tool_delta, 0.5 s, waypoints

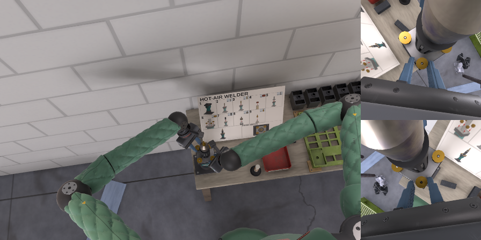R -6 1410 369, -33 91 26, 62 0 78, 29. L -81 1410 433, 34 91 -26, -62 1 -78, 29. Camera 1621, -11 92 37, 99 11 0

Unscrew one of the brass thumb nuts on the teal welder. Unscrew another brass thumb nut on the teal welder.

R492505496501500500499 L492504496501500500499
